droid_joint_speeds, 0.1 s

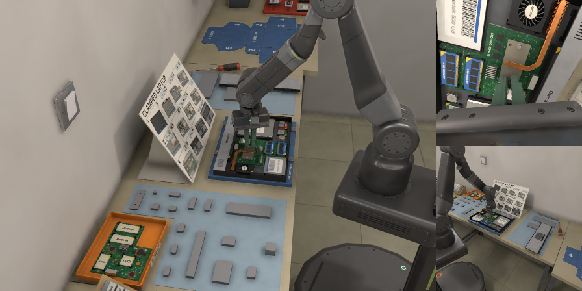R joints -16 36 102 0 41 67, 479 54 845, 0 0 -100, 78 62 0, 7. Torso joints 416. Base. Camera -28 1139 1744, 40 -69 -60, -87 -48 -2

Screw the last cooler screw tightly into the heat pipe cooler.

[0.00, 0.00, 0.00, 0.00, -0.01, 2.08, 1.00, 0.000, 0.000, 0.000, 0.00]
